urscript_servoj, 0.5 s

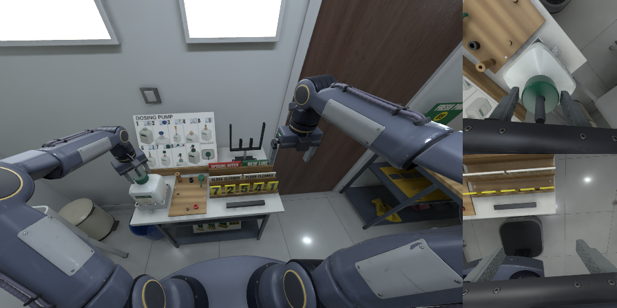R joints 3 2 17 93 -20 90 15, 377 -237 1180, 0 0 -100, 0 -100 0, 110. L joints 25 30 20 83 -32 69 -135, 505 344 1002, 0 0 -100, -64 76 0, 63. Torso joints 537. Base. Camera 53 -9 1553, 70 -8 -71, -11 -99 0
servoj([0.0520, 0.0409, 0.2960, 1.6247, -0.3507, 1.5654, 0.2637]) # right
rq_move(0) # right
servoj([0.4276, 0.5232, 0.3486, 1.4559, -0.5652, 1.1987, -2.3555]) # left
rq_move(109) # left
set_torso([0.537])
set_base([0.000, 0.000, 0.0000])

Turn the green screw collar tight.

servoj([0.3090, 0.5102, 0.1704, 1.4501, -0.4685, 1.1728, -1.5026]) # left
set_base([0.000, 0.000, -0.0001])
